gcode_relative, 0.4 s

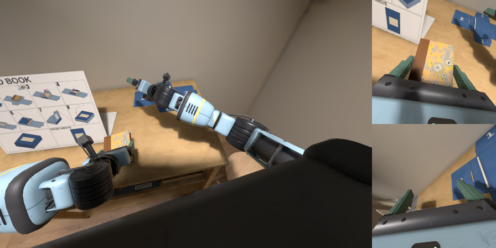R 736 43 143, 85 46 -25, 13 -65 -75, 110. L 457 166 85, 76 7 -64, 8 -100 -1, 96. Base. Camera 184 -21 507, 58 -17 -79, -28 -96 0

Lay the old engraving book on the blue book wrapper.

T1 G91 G1 X-6.7 Y10.1 Z-42.1 A-16.9 B4.8 C-1.5 S110.0
T2 G91 G1 X0.0 Y0.0 Z0.0 A0.0 B0.0 C0.0 S85.6
